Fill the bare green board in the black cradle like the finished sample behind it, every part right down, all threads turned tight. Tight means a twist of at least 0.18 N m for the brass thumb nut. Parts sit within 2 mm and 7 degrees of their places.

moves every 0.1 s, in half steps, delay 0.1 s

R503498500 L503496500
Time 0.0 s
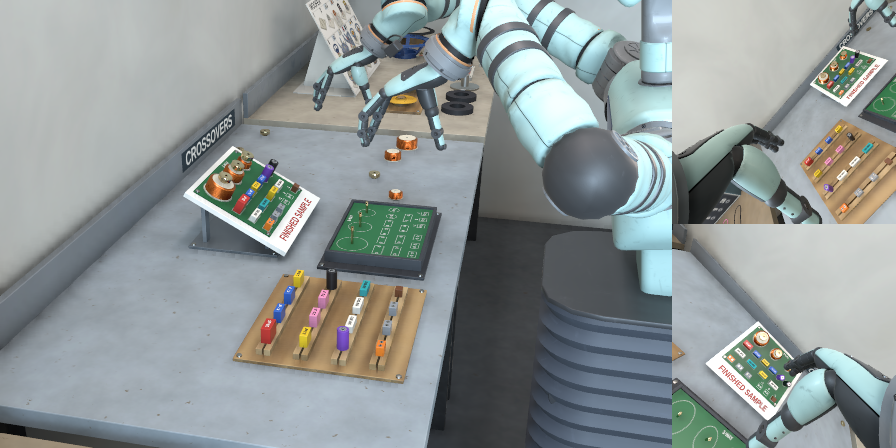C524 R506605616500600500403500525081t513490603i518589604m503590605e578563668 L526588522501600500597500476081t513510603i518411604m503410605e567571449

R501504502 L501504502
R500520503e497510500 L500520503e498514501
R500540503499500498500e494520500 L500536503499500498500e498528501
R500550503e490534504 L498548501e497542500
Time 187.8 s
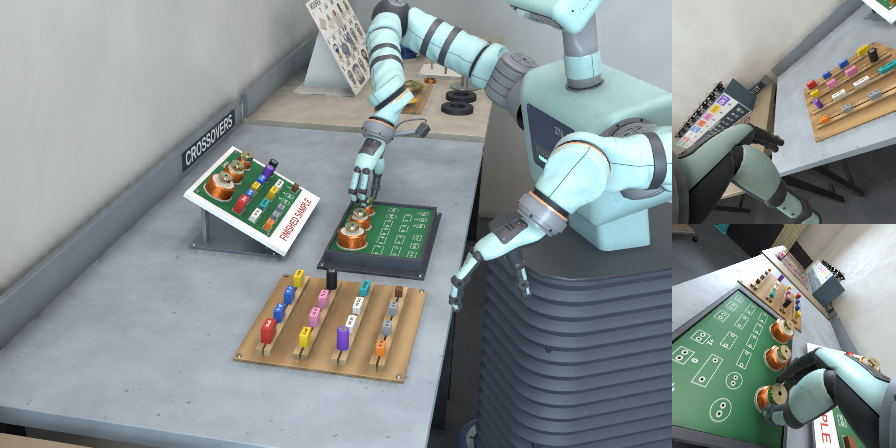C524 R518655634499600501450500414030t513518605i517561606m503560606e533585723 L554633496500600500596500526081t513510603i518411604m503410605e650585512

hold
hold
Re500490494
Re504474486
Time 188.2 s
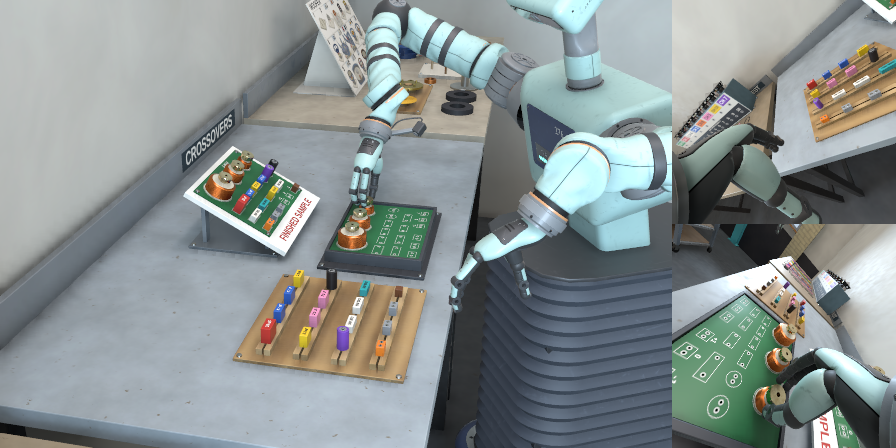C524 R518655634500600500453500412030t513518605i517561606m503560606e534584723 L554633496500600500596500526081t513510603i518411604m503410605e650584512

Re506466479
Re507462478
Re509460474
Re507470478
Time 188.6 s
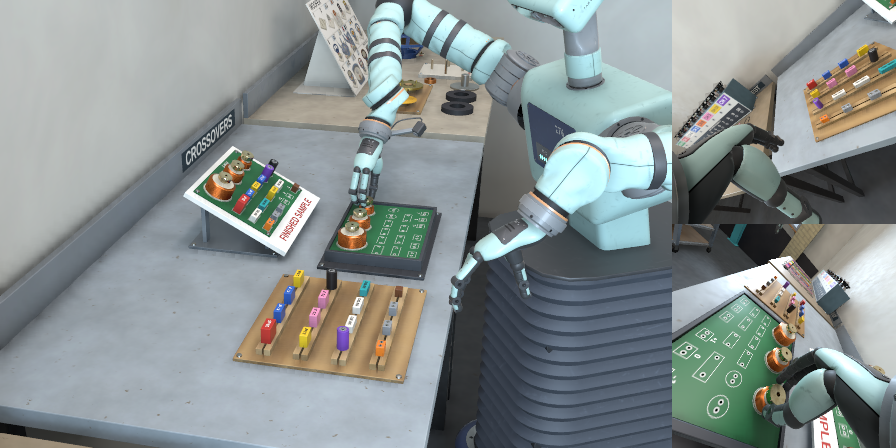C524 R518655634500600500453500412030t513518605i517561606m503560606e536576719 L554633496500600500596500526081t513510603i518411604m503410605e650584512

hold
hold
hold
hold
R504498502500504500500t500506500i500493500m500495500
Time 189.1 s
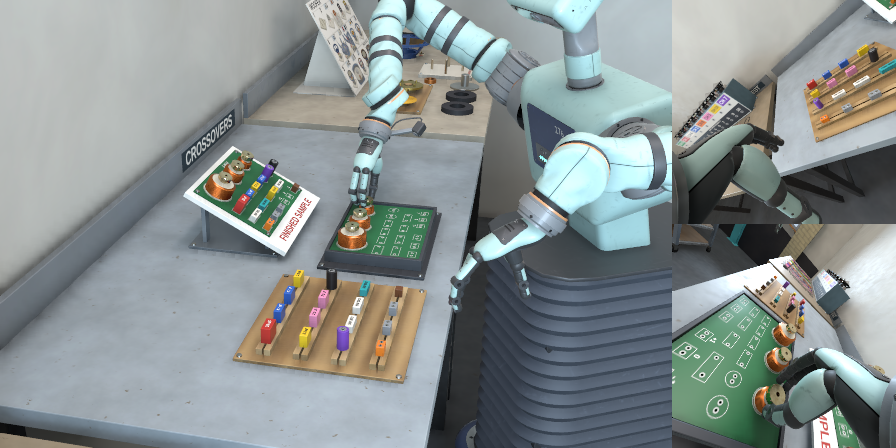C524 R518655634500600500453500412030t513518605i517561606m503560606e536574718 L554633496500600500596500526081t513510603i518411604m503410605e650584512

R503498500500506500500m500494500
Rt500506500i500492500
Rt500501499i500492499m500494499
R500496500i500497499m500494500
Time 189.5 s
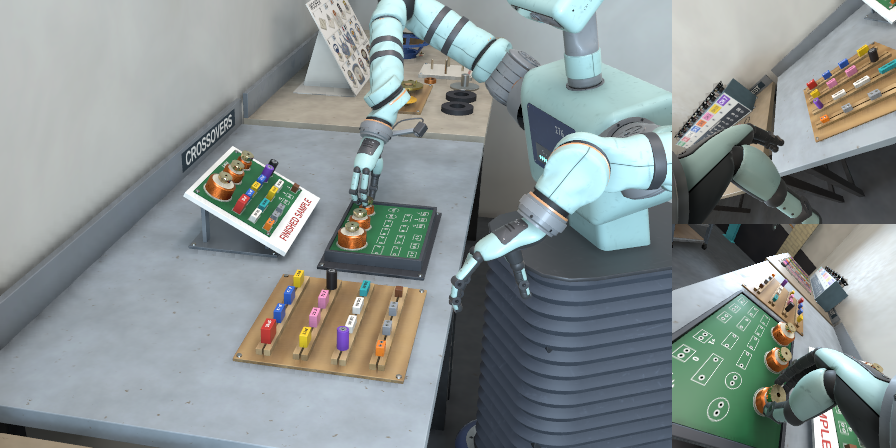C524 R518655633500600500450500413021t513521605i517555606m503555606e536574718 L554633496500600500596500526081t513510603i518411604m503410605e650584512

Rt500504499i500495499m500499500
Rt501513497i500492498m500499499
Rt501521495i500488497m500498498
Rt502524493i499486495m500495497
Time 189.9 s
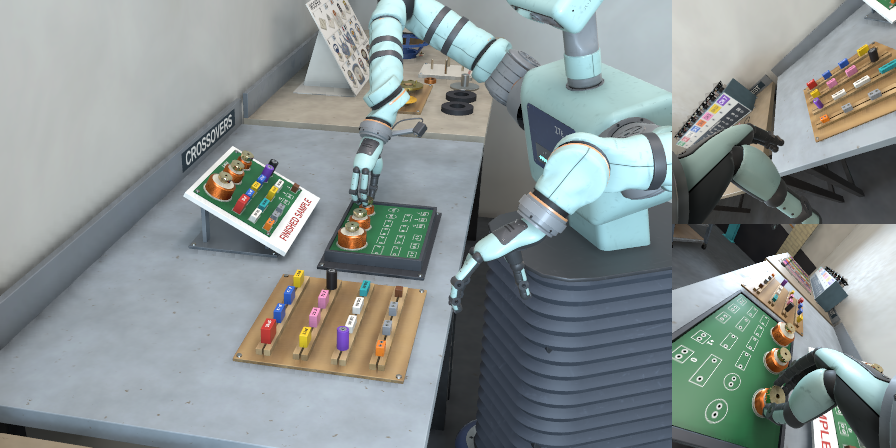C524 R518655633500600500450500413020t513520605i518553606m503553606e536574718 L554633496500600500596500526081t513510603i518411604m503410605e650584512

R501498502500506500500
R501498502500536500500i499485494
R500498503500568500500
R498498501500590500500t502521493
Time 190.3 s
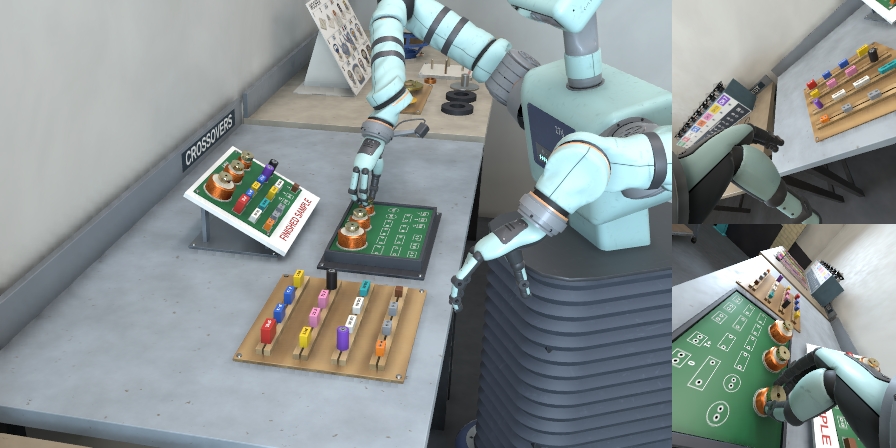C524 R518655633500600500441501420018t513523605i518553606m503553605e535575717 L554633496500600500596500526081t513510603i518411604m503410605e650584512

R498498501500604500500e484480415
R500498503498608501500
R500498503501608502500
R498498504503608500500
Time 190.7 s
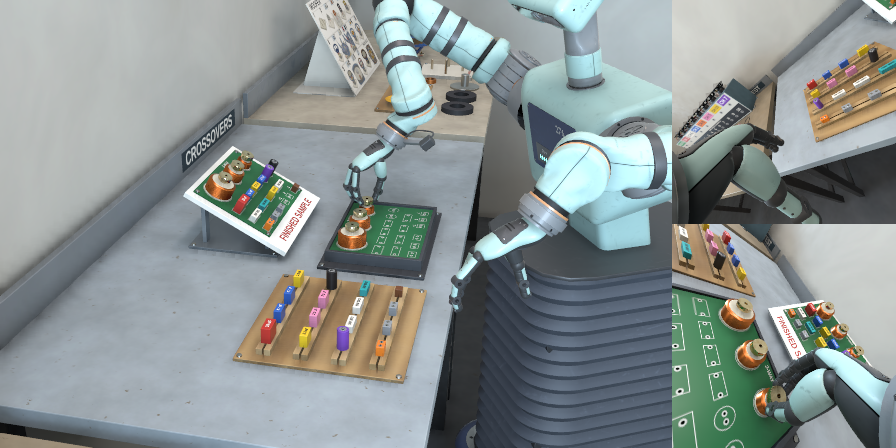C524 R518655633500600499400500491017t511523605i519552606m503553605e532571696 L555633496500600500596500526081t513510603i518411604m503410605e650584512

R501496504501608502500t505521493i498487495
R502498506501608502500
R502498506500610500500
R503498503500608500500
